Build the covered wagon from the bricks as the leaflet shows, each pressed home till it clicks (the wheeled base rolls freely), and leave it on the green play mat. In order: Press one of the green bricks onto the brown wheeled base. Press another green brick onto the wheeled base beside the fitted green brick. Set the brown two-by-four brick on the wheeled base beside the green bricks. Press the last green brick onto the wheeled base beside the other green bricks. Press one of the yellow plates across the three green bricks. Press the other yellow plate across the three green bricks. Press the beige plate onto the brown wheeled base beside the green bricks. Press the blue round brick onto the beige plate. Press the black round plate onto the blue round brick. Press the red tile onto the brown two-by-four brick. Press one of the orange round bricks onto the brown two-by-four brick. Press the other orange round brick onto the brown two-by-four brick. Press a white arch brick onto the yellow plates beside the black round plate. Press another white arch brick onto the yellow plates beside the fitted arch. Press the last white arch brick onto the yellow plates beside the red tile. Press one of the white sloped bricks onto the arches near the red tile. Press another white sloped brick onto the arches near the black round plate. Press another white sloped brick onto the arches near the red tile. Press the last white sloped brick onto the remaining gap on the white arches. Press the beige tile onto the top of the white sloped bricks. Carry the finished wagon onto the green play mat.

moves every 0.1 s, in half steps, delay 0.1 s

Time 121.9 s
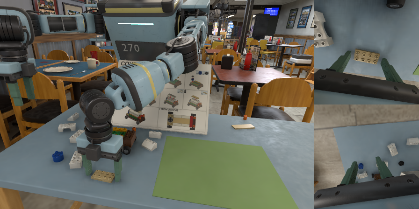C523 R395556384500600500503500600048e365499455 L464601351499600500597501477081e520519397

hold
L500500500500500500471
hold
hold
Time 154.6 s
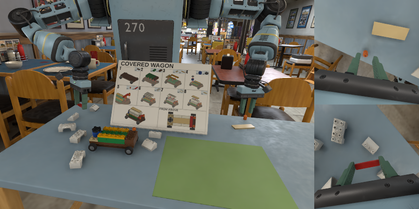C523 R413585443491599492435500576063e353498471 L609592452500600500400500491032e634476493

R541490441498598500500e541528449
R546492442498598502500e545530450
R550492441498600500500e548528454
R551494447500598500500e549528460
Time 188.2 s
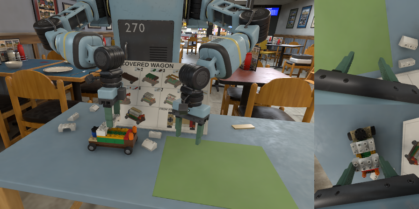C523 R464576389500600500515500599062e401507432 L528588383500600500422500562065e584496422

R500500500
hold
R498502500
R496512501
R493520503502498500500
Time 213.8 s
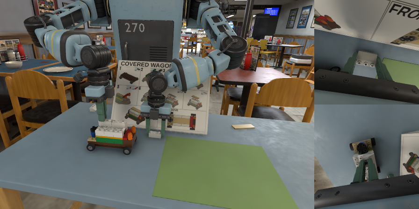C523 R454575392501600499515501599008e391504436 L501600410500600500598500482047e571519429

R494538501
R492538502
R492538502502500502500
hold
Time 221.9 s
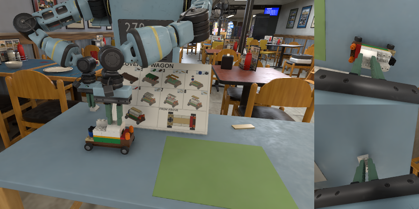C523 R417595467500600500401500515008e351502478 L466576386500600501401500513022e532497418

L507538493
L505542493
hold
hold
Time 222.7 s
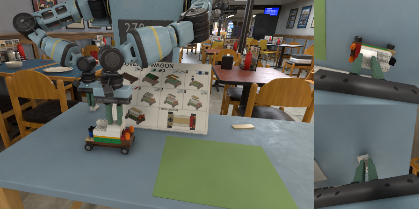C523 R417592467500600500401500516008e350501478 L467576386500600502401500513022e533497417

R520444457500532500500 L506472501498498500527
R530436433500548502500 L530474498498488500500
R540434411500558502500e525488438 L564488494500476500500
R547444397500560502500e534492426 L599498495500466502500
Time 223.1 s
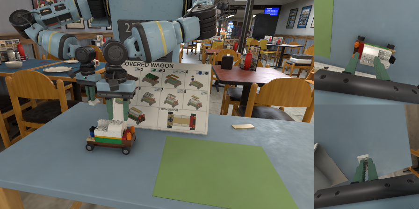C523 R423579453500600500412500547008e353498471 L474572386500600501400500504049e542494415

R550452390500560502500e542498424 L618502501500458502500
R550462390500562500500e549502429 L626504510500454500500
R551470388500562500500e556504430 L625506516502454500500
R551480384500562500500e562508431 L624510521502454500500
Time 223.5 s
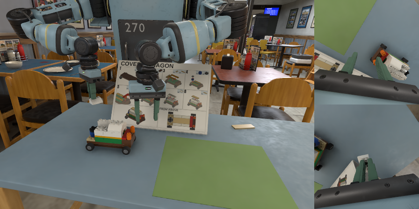C523 R432570432500600500437500578008e360498459 L497572387499600500403499476049e561492415

R553486384498562500500e567510434 L621516527502454500500
R554490381498562500500 L622516531500454500500
R551492386498560500500 L619512534500454500500
R547500397498556500500 L619518538502454500500
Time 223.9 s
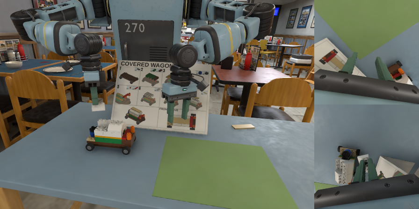C523 R443567407500600500479500598008e374499444 L523574392499600500417499444049e586491422

R540504411498546500500 L618520540502456500500
R529504429498536500500 L616520542500454500500e587490569
R519504451498524500500 L615522547500454498500
R510504476498512500500 L614522549500454500500
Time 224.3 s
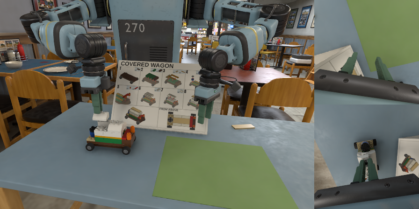C523 R451567390500600500511500599008e389501435 L548578401499600500441499419049e606490436

L612524553502456500500
L609526556502456500500
L605528559500454500500
L604530563500454500500
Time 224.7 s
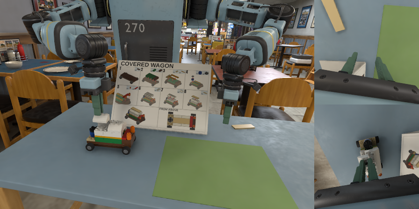C523 R452567388500600500514500599008e391501434 L575584414499600500475500403049e624488458

L601530566500456500500
L588528564500460500500
L575526559502464498500
L552522547502474498500
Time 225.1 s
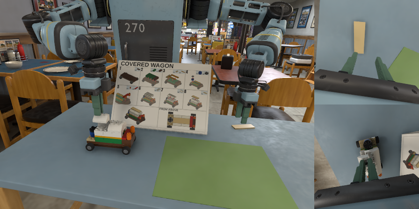C523 R452567388500600500514500599008e391501434 L593589426499600500502500400049e629485471

L535516534500482500500
L518510519500490500500
hold
hold
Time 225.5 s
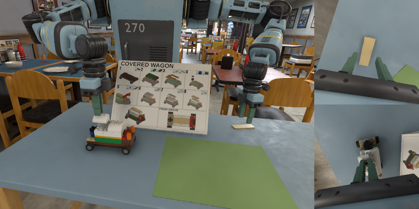C523 R452567388500600500514500599008e391501434 L599592432500600500515500401049e631483477

hold
hold
R498510500500502500500 L498520498
R496520501 L498540498
R498524502 L500540498
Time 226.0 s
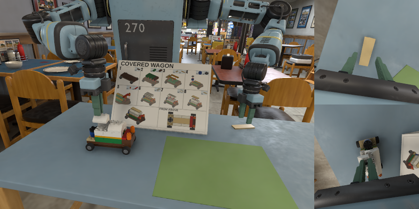C523 R452568388500600499514500599008e391502434 L599593432500600500514500401049e631484476

R504522501 L500530498
R505520505 L500518500
R503516506 L500512502500500500471
R500512502
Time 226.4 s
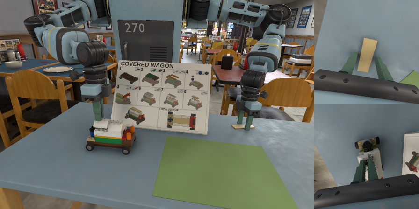C523 R452573388500600500515500599008e392504435 L599600432500600500514500401049e630487473

R500510502 L500502500
hold
R502504500
R500510500502500500500
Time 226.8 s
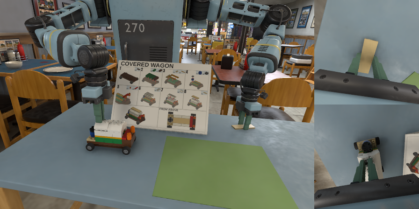C523 R452574389500600499515501599008e392505435 L599601432500600500514500401031e629488472

R500514500
hold
R498514500
hold
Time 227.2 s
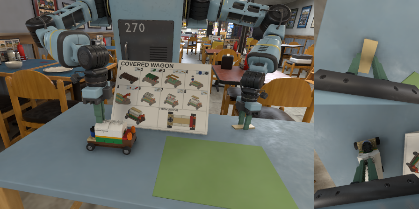C523 R453575389501600500515500599008e393505435 L599601432500600500514500401031e629488472

hold
hold
R496508501
R496502501500500502510
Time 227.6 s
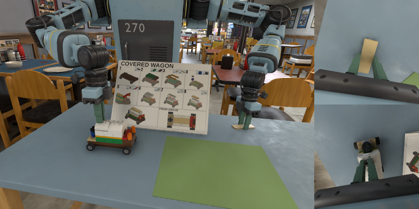C523 R453575389501600500515500599008e393505435 L599601432500600500514500401031e629488472

R498500500500500502509
hold
hold
hold
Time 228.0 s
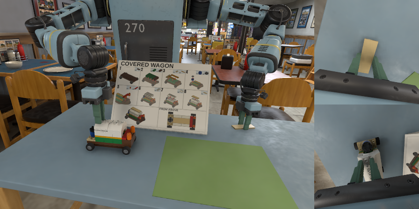C523 R452575389500600500515500599017e393505435 L599601432500600500514500401031e629488472

R502494498
R503488493
R507488482
R510498476
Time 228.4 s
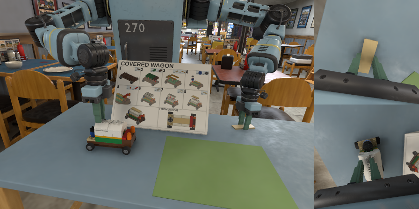C523 R453573388500600500515500599017e393504435 L599601432500600500514500401031e629488472

R507510482
R503520493
R499526496
R495534495
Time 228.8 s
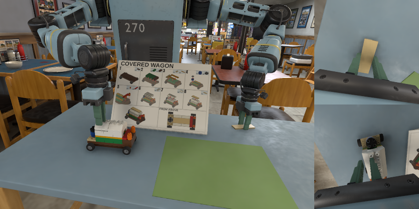C523 R454574385500600500515500599018e396504433 L599601432500600500514500401031e629488472

R495532495
R502502498500500500500
hold
hold
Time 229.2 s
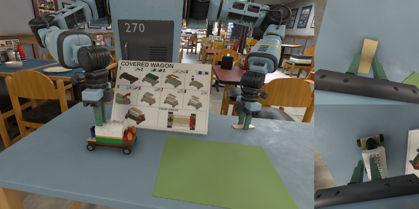C523 R454575385501600501515499599018e397505433 L599601432500600500514500401031e629488472

hold
hold
R493502497498500500500 L500486500
R489500498496500501500 L497470496
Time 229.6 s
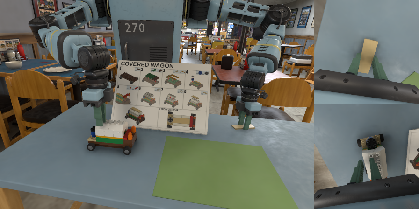C523 R454575384501600501515499599018e397505433 L599600432500600500514500401031e630487473

R491488498 L478462480500502500500
R491476498498502500522 L454460462500504500500
R475478489 L430454444500506500500
R449490477 L410452438502506500500
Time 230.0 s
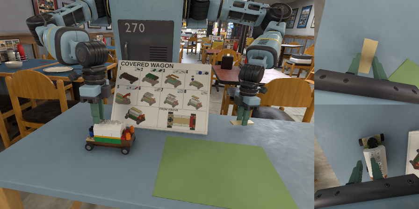C523 R452571384500600499515501599030e395503433 L592592426500600500512500401031e630486472

R424498464 L398454436500506500500
R408500457 L392458440500506500500e460516422
R401502454 L387466443500506500500e451516414
R401504454 L383470445500508500500e442518411
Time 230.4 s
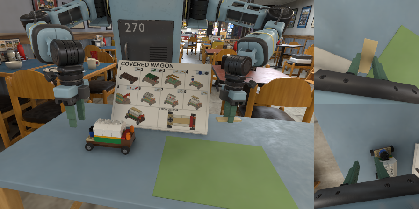C523 R435570376500600499516501599040e389501435 L570583413500600500508500400031e623490459

R411512460500498502500 L383476452500508500500e434522415
R424512466 L383476454500506500500e427518418
R446512474 L379482456500506500500e419516420
R462514483 L376486461500508502500
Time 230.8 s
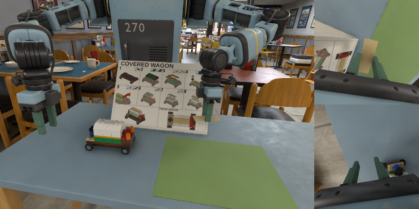C523 R417572368500600499515501599040e386500437 L545577403501600500503500400031e609493440

R482508491 L375488463498508500500
R493500497 L375486465498506500500
R500500500 L374490470500506500500
L373494474500508500500
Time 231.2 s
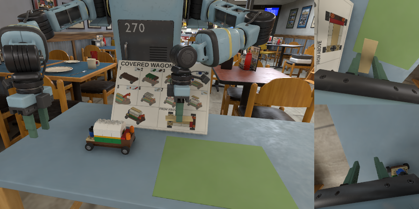C523 R413574367500600499515501599040e386500436 L518575395500600500497500400031e589497425

L371496478500508500500
L372498482498506502500
L369498487498506502500
L372500492498508500500
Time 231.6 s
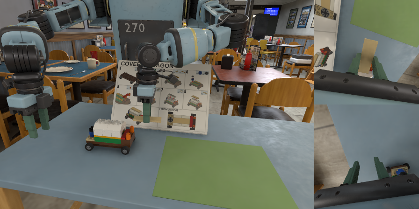C523 R414574367499600499515501599040e386500436 L486574391500600500492500400031e557500417

L384502498500506500500
L401504505500506500500
R500500500 L426502506
L448500506
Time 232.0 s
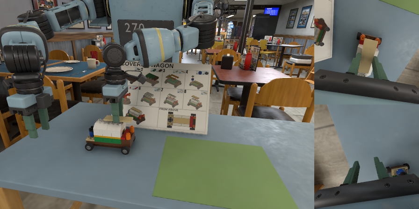C523 R413574367500600499515501599040e386500436 L466574391501600501487501401031e538501418

L474500503
L492502502500502500500
hold
hold
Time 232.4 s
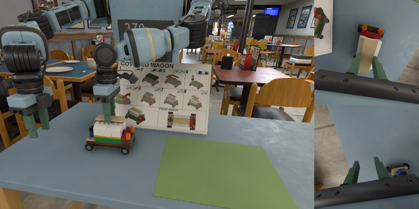C523 R414574367500600499515501599040e386500436 L461574392501600500486501401031e531501419

L498502498500498502500
L494506499
L494510501
L496510501
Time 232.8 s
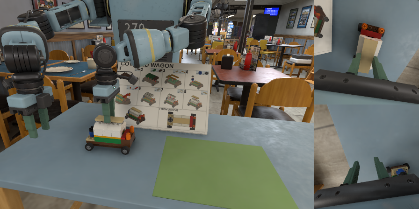C523 R414574367500600499515501599040e386500436 L460575392500600501487501401031e530502419

L500506498
L499504496
hold
L500504498
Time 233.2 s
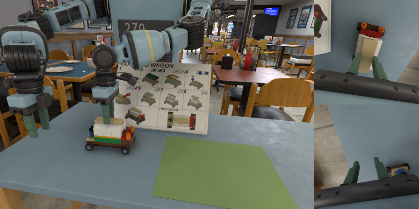C523 R413574367500600499515501599040e386500436 L460576391500600501487501401031e529502420

hold
L500506500
L500510500
L500518500
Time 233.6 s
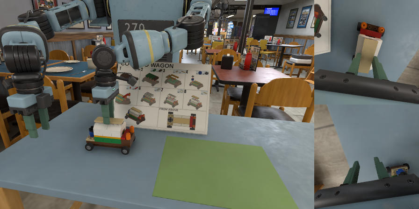C523 R414574367500600499515501599040e386500436 L460576391500600501487501401031e529502420

L502530500
L504542499
L506544501
hold
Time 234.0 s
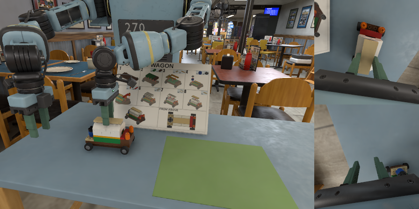C523 R414574367499600499515501599040e386500436 L459577391499600501487501401031e528503421

hold
hold
L508520500
L508504500498500498510
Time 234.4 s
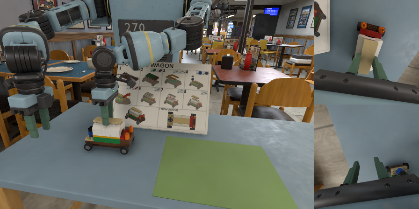C523 R414574367500600499515501599040e386501436 L460577391499600501487501401031e529503420

L504502501498500498509
hold
L501504504
L500498500
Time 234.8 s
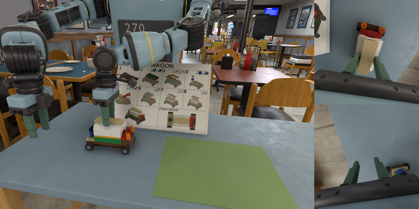C523 R413574367500600499515501599040e386500436 L460577392500600500487500401040e530503420

L500486498
L500478500500500500473
L500484500
hold
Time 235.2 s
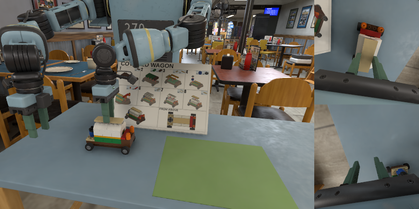C523 R413574367500600499515501599040e386500436 L460574391500600500487500401031e530501419

L500500500
L500502500
L500510500
L500520500
L500534500
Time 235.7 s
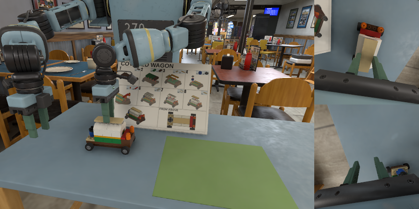C523 R414574367500600499515501599040e386500436 L460575391500600500487500401031e530501419

L502546500
L506548499502500500500
L506536501
hold
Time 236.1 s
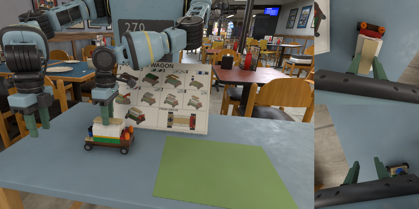C523 R414574367499600499515501599040e386500436 L459577391499600500487500401031e528503421

hold
L506546499
L508554498
L510556500
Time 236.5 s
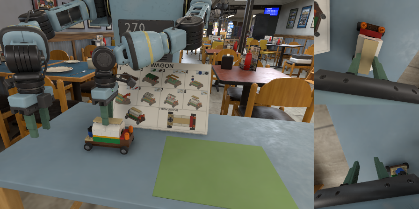C523 R414574367499600499515501599040e386500436 L459577391499600500487500401031e528503421

hold
R499504494 L499504494500500500500
hold
L497504494500500500500
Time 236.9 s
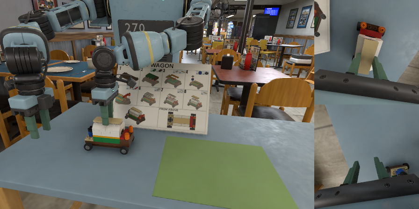C523 R414575367500600500515500599040e386501436 L459577391498600501487500401031e528503420

hold
hold
hold
hold
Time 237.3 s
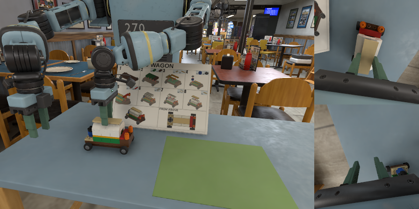C523 R413574367500600499515501599040e386500437 L459577391499600501487501401031e528503420

L506534501
L513558502498500498500
L515564501
L515566501
